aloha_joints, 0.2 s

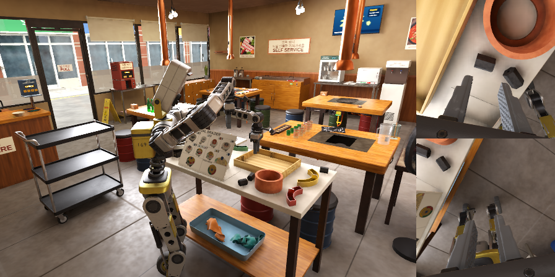R joints 129 35 -92 95 -56 107 -114, 381 -135 433, 1 0 -100, -1 -100 0, 24. L joints 100 7 -110 48 110 -84 8, 580 75 201, 0 0 -100, -51 -86 0, 34. Torso joints 473. Base. Camera 218 -1376 798, 4 94 -33, 100 -6 -3
[1.754, 0.119, -1.912, 0.842, 1.918, -1.464, 0.138, 0.31, 2.249, 0.603, -1.598, 1.656, -0.975, 1.864, -1.997, 0.22, 0.473, 0.000, 0.000, 0.000]

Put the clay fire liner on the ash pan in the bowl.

[1.754, 0.125, -1.911, 0.849, 1.918, -1.462, 0.139, 0.31, 2.250, 0.600, -1.598, 1.655, -0.975, 1.865, -1.996, 0.22, 0.473, 0.000, 0.000, -0.075]
